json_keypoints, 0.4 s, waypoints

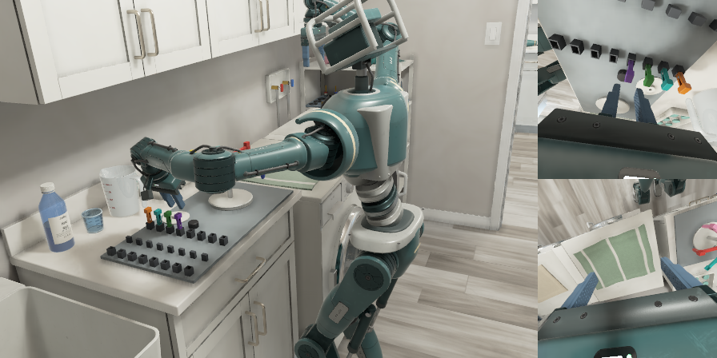R 346 -331 419, 0 0 -100, 0 100 0, 110. L 450 354 115, 5 -43 -90, 100 9 1, 26. Base. Camera -471 1254 680, 51 -77 -37, -85 -53 -6
{"right": {"points": [345.6, -330.9, 538.6, 345.5, -395.9, 418.5, 345.6, -265.9, 418.6]}, "left": {"points": [444.8, 406.3, 223.3, 473.2, 356.4, 115.4, 427.7, 352.3, 115.0]}, "base": [0.0, 0.0, 0.000]}

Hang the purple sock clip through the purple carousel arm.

{"right": {"points": [345.6, -330.8, 538.6, 345.6, -395.8, 418.6, 345.6, -265.8, 418.6]}, "left": {"points": [446.7, 405.1, 197.0, 474.5, 355.1, 89.1, 429.0, 351.3, 88.8]}, "base": [-0.1, 0.1, 0.000]}
